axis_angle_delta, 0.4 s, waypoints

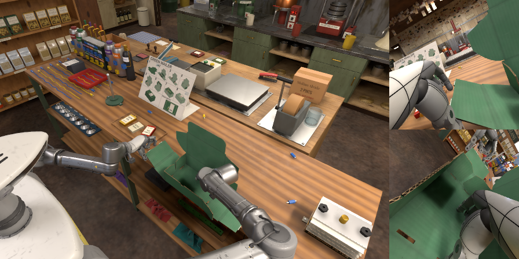R 650 -46 12, 24 0 -97, 1 100 0, 75, tips 9 -11 132, 16 115 133, 6 47 80, -11 43 72. L 602 268 78, 47 -13 -87, -88 -19 -44, 31, tips 14 -18 122, 17 -83 123, 7 -47 80, -11 -44 72. Base. Camera 101 -423 935, 58 48 -65, 64 -77 0

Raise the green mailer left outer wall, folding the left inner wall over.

right position: -0.2 0.0 -1.4; rotation: -0.39 0.82 0.42 0.8; gripper: 6.0; thumb: 0.1 0.5 0.1; index: 0.5 0.2 -0.1; middle: 0.0 0.0 0.0; ring: 0.0 0.0 0.0
left position: 0.6 -6.5 5.2; rotation: -0.46 0.00 -0.89 5.0; gripper: 3.0; thumb: 0.0 -0.1 0.0; index: 0.0 0.0 0.0; middle: 0.0 0.0 0.0; ring: 0.0 0.0 0.0
